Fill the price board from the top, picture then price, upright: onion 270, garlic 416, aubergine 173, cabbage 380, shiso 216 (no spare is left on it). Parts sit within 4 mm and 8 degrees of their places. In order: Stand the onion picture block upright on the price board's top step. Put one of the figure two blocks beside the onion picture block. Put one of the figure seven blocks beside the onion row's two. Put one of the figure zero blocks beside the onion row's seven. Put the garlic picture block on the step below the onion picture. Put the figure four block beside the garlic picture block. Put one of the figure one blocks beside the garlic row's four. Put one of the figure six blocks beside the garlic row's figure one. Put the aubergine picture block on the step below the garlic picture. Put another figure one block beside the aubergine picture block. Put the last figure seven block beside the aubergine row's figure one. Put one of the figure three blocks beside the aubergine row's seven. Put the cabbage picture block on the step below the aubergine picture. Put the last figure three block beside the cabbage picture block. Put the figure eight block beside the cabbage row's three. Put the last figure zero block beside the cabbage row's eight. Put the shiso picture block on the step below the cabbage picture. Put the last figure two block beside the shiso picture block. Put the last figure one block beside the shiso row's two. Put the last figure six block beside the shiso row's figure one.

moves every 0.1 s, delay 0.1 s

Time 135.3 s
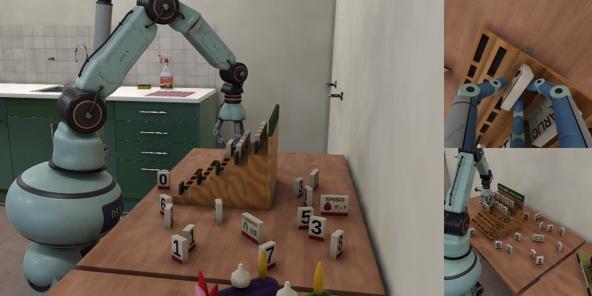C514 R514590645499600502599501483044t500468647i525515646m475514646e456479603

R496482487
R491486472499501500500t500501500
R487491458499502500500
R486494451500502500500
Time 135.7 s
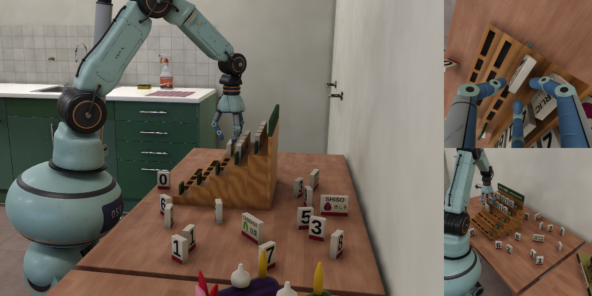C514 R511584636500600501598501482045t500469647i526516646m474515647e449473595

R488497448500502500500
R489499446499502500500
R489500447499502500500
R489502448499502500500
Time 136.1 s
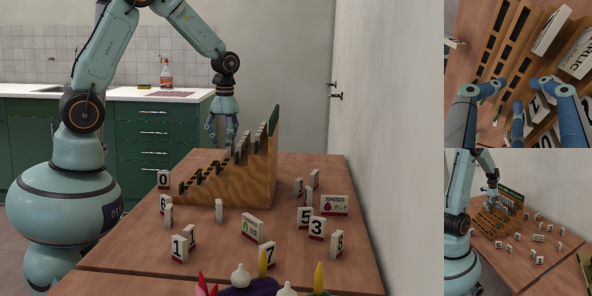C514 R505583611500600502598500479045t500470647i526516646m474515647e441467585

R490503448499502500500
R491504447499502500500
R491505448499502500500
R491506447499503500500
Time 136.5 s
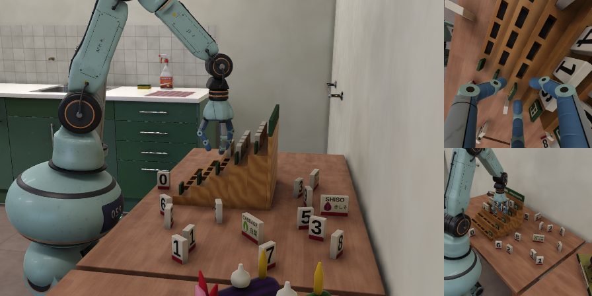C514 R501585591500600502597500476045t500470647i526516646m474515647e436465578

R492506448499503500500
R492508448499502501500
R492509449499502501500
R492510448499502500500
